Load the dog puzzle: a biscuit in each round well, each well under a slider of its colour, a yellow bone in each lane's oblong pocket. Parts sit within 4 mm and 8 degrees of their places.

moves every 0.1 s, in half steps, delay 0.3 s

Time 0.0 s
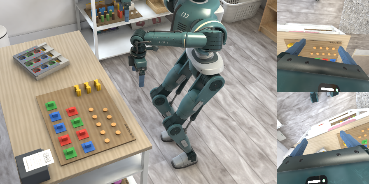C543 R482731649499600500528500404110e493690723 L502755551501600499528499404110e576692536

hold
B501500503
B503499509
B507497519
B511496528
B514495538
B517494546
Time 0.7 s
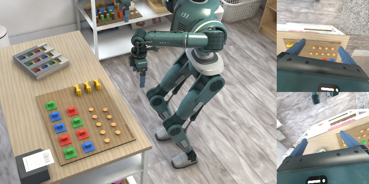C543 R481731647499600500530500405110e490690720 L504755549501600499531499405110e578692536

B520493554
B523492561
B525492567
B526492572
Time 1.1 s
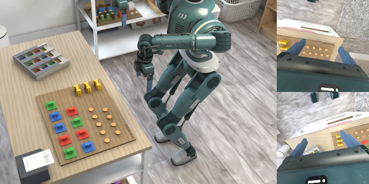C543 R476731631499600500545500411110e475690707 L514755538501600500545499411110e587692537

B528491576
B529491580
B530491582
B531491582
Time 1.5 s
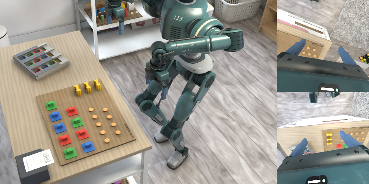C543 R473731611499600500561500421110e456690683 L527755526501600500561499421110e601692540

B531490582
B530490580
B529491578
B527492574
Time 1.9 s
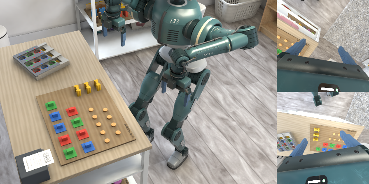C543 R475732581499600500580500440110e440690650 L550755515501600500580499441110e616692547

B525492569
B523492564
B521493557
B519494550
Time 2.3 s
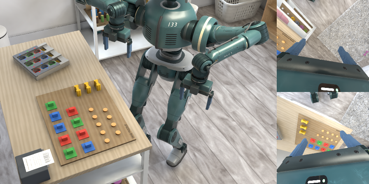C543 R481732561499600500590500457110e434690618 L568755511501600500590499457110e628692556

B516495542
B512496533
B508497523
B504498513
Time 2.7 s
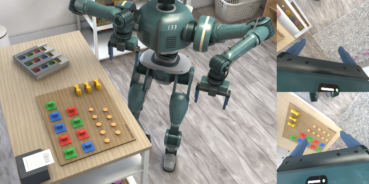C543 R490732545500600500596500472110e434690595 L584755510501600500596499473110e635692564

hold
hold
R494504489500516500460
R486510476500532500460
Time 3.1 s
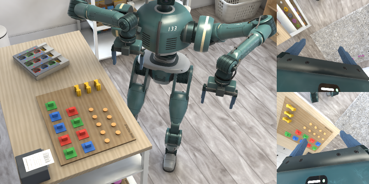C543 R492732542500600500597500476110e434690588 L587755510501600500597499476110e637692567

R480516462500538500460
R477520454500536500460
R476524450500536500460
R473528450500538500460
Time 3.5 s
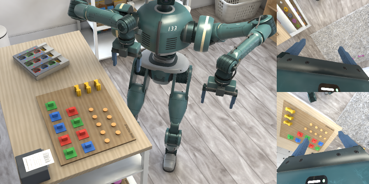C543 R490733538500600500591500458090e435691588 L587755510501600500597499476110e637692567

R474530451500538500465e511508485
R474532451500536500500
R476534453499536501500
R476538456499538501500
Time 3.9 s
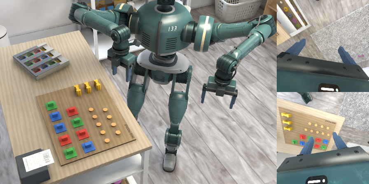C543 R484739527500600500576500435054e436694584 L587755510501600500597499476110e637692567

R477540457500538500500
R479544458500536500500
R480546460500536500500
R480548462500538500500
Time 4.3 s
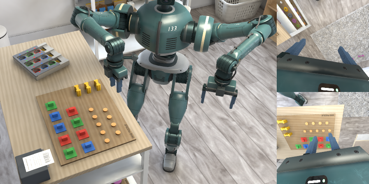C543 R479747517500600500555500416037e439698580 L587755510501600500597499476110e637692566

R482550467499538501500
R482552469499536501500
R485554472500536500500
R486556474500538500500
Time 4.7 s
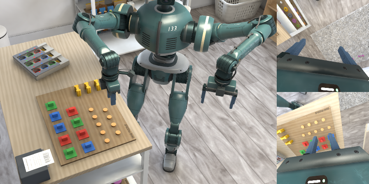C543 R475757509500600500529501404037e441703576 L587755510501600500597499476110e637692567

R489558476499538501500
R491558480499536501500e509522487
R491560483500536500500e509526487
R491560483500536500500e508528491
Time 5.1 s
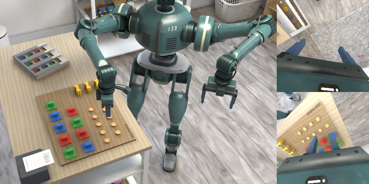C543 R472769503500600500502500400037e443710572 L587755510501600500597499476110e637692566

R493562488500538500500
R495562490499538501500
R497562492499536501500
R496562493500536500500
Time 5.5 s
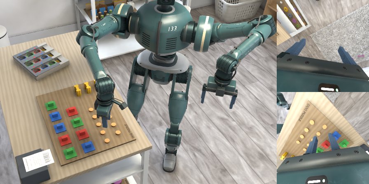C543 R470782499500600501475501403037e445716569 L587755510501600500597499476110e637692567

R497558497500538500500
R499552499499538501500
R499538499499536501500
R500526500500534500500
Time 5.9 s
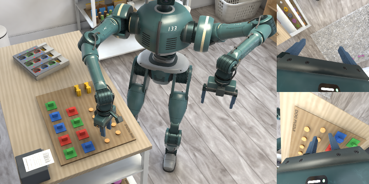C543 R470795498500600501449501414037e447722567 L587755510501600500597499476110e637692567

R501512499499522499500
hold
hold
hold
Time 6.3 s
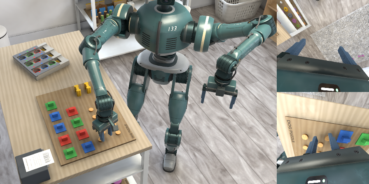C543 R470801498500600500430500428037e448725566 L587755510501600500597499476110e637692567

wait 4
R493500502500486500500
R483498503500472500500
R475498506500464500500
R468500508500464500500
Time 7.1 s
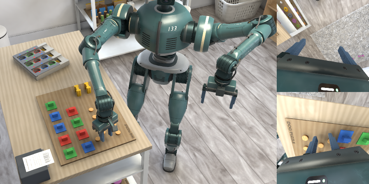C543 R469801498500600500431500428037e447725567 L587755510501600500597499476110e637692566

R465500508500466500500
R468500508500466500500
R478500506500464500500
R486498503500466500500
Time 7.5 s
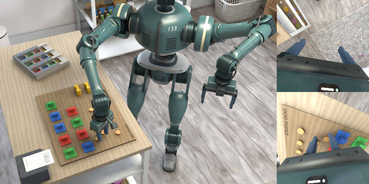C543 R464801499500600500452500412037e442725569 L587755510501600500597499476110e637692566

R493500502500480500500
hold
hold
hold
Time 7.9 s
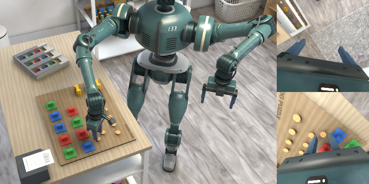C543 R459800500500600500475499403037e440726570 L587755510501600500597499476110e637692567

R501516499500500500494
R501530499499500501500
R500532500
R500522500500500500489e507506496
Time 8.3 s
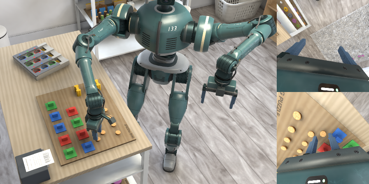C543 R459802500500600499475499403034e440726570 L587755510501600500597499476110e637692567

R500512500
R500504500
R500506500
hold
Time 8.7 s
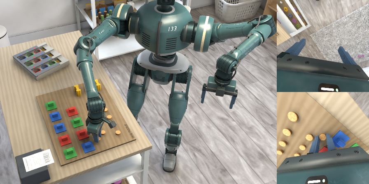C543 R459807500499600499475499403023e441728569 L587755510501600500597499476110e637693567

hold
R499482501
R495458506
R480434522500504500500
R462430547500508500500
R443446567500510500500
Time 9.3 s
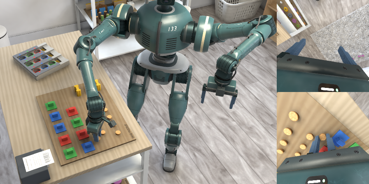C543 R459803500499600499475499403023e440726570 L587755510501600500597499476110e637693567

R433472580500510500500
R428490586500510500500
R428498589501510499500
R428500589501512499500e431504589
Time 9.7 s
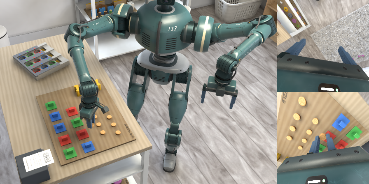C543 R448792513499600499469499405023e425716582 L587755510501600500597499476110e637693567

R428500589501510501500e435514596
R426500587501510501500e442526597
R426500587503510500500
R426500587501510499500
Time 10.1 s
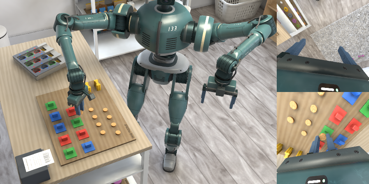C543 R432791532499600499462498408023e410716602 L587755510501600500597499476110e637692566

R428500589500510500500
R428500589501510501500
R428500589503510500500
R429500587503510500500
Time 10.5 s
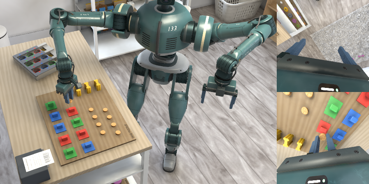C543 R416791551500600499455499411023e401722624 L587755510501600500597499476110e637692566

R428500589501510501500
R428498586501510501500
R428500589500510500500
R428500589500510500500
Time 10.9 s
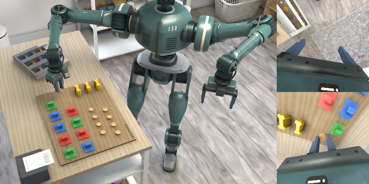C543 R401791569500600499449499414023e399730645 L587755510501600500597499476110e637692566

R428500589503512500500
R428500586503510500500
R428500586501510501500
R428500589501510501500e523528546
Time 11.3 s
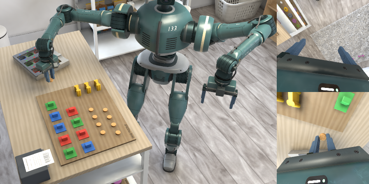C543 R385791588500600499442499418023e403738662 L587755510501600500597499476110e637692566

R429502587501510501500e520526535
R436508580500510500500
R444516568501510501500
R461522548503510500500
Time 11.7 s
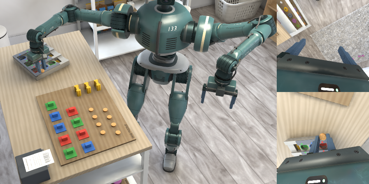C543 R370792607500600499436500423023e407744672 L587755510501600500597499476110e637693567

R477522525501510501500
R490516510
hold
hold
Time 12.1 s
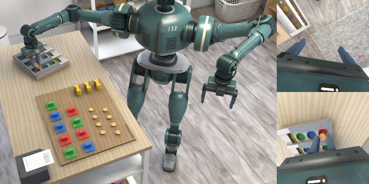C543 R361796617500600500431500428023e409745675 L587755510501600500597499476110e637692567

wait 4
R499500499
hold
hold
hold
